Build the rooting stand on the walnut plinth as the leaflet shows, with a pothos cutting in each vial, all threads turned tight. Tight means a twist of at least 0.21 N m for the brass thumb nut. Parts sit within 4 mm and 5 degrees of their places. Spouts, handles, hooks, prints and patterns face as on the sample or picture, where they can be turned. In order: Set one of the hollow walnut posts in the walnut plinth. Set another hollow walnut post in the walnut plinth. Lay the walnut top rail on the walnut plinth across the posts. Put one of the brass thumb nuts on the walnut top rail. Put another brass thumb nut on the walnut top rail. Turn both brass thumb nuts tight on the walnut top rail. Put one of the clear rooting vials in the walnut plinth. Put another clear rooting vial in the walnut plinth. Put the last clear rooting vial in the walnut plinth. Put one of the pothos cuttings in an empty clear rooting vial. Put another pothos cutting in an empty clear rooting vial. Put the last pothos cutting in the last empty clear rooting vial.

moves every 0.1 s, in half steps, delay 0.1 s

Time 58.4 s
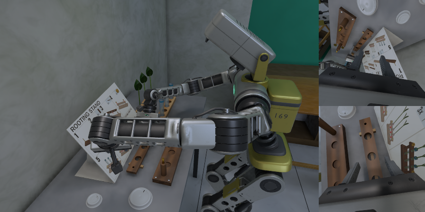C532 R471671448484582445404501529072e538638520 L455625382493582557401500489048e530576339

hold
hold
hold
hold
R500504498
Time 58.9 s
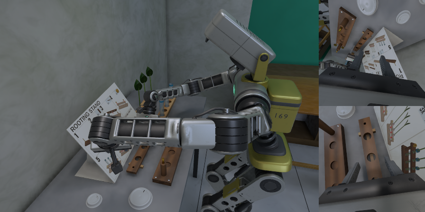C532 R471672447483582445404500529072e538638520 L455625382493582557401500489048e530576339

R499510494
R497522486
R495532479
R494536475
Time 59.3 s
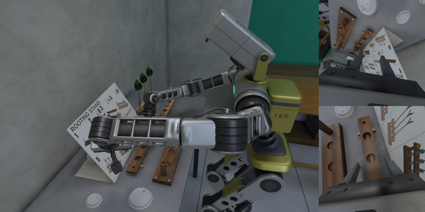C532 R470675446483582445404500529072e538639518 L455625382493582557401500489048e530576339

R493536477
R494526483
R496514491
R499504496
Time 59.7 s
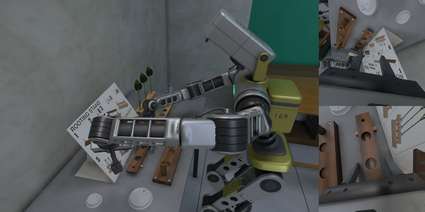C532 R469682441484582445404500529072e537641513 L455625382493582557401500489048e530576339

hold
R500500500500502500460
R500500500500502500460
R500500500500500500460
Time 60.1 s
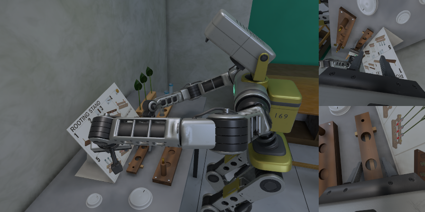C532 R469682441483582445404500529045e537641513 L455625382493582557401500489048e530576339

R500500502500500500490
R500500502500500500490
R500500500500500500490
hold
hold
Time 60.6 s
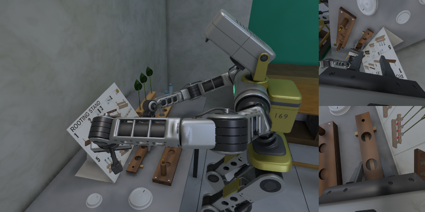C532 R469682441483582445404500529046e537641513 L455625382493582557401500489048e530576339

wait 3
R500496500
R500488500
R500468500
R504450499
R517436494
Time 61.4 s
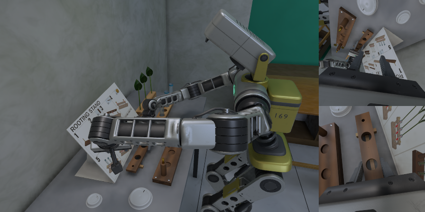C532 R469679441483582445404500529046e537640513 L455625382493582557401500489048e530576339

R536432487
R555436481
R571446479
R580452481e509504522
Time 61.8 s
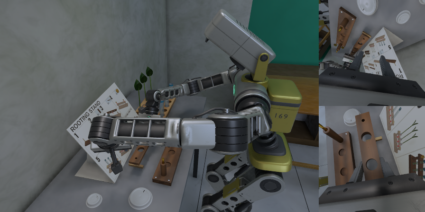C532 R476665439482582445405499530046e536636518 L455625382493582557401500489048e530576339

R581452485
R568456484
R553464481
R532478486
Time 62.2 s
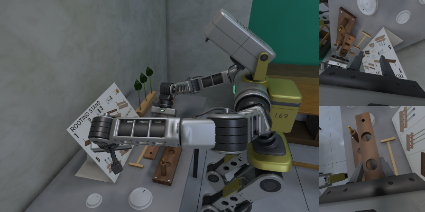C532 R492655435482582445405499530046e538636522 L455625382493582557401500489048e530575339

R515490492
R505496497
R501498498
hold
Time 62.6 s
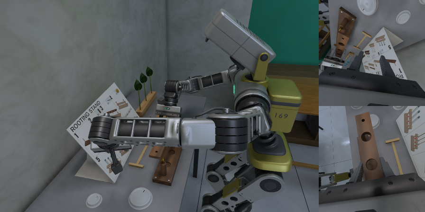C532 R497652433483582445404500530046e537635522 L455625382493582557401500489048e530575339

hold
hold
R508500498
R517502494
R529506491500498500500
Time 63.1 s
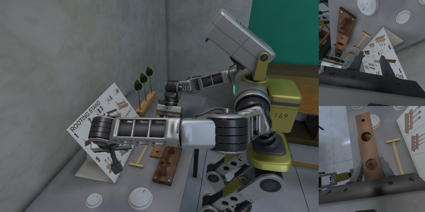C532 R498652432483582445404500530046e537635522 L455625382493582557401500489048e530575339

R530512489
R521520493
R508526498
R500524500
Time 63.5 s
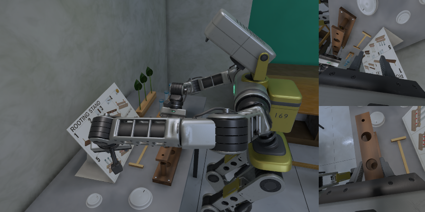C532 R502656431483582445404500529046e538638522 L455625382493582557401500489048e530575339

R500518500
R498512500
R498510500
R500506500
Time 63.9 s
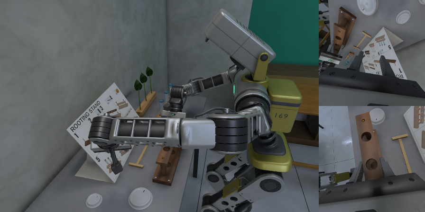C532 R502659431483582445404500529046e539640523 L455625382493582557401500489048e530575339

R504504499
R500504500
R496504501
R498506500
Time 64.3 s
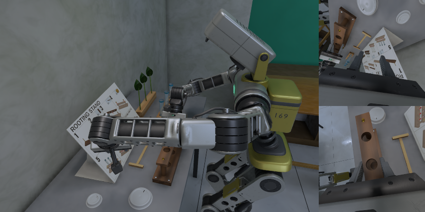C532 R502660431483582445404500529046e540640523 L455625382493582557401500489048e530575339

R500508500
R500510500
R500510500
R500508500
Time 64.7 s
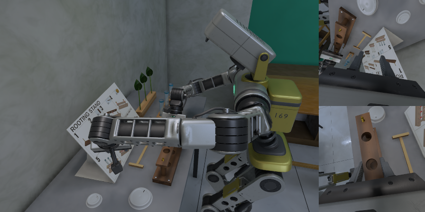C532 R502662431483582445404500529046e540641523 L455625382493582557401500489048e530575339

hold
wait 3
L501500498
L505500495500498498500
L510500491499498496500
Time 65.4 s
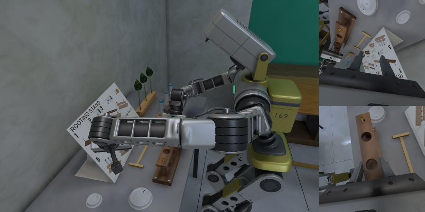C532 R502663431483581444404500529046e541642523 L456625382493582557401500489048e530575339

L518502488499496496500
L523502482501494494500
L530502480500494492500
L536506479500494490500
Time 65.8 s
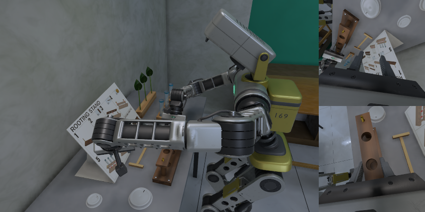C532 R502663431483581445404500529046e541642523 L459625379494582557401503486048e533576337

L541508480500492490500
L543510484502492489500e534528469
L547514489501494487500e534536469
L550518496501494487500
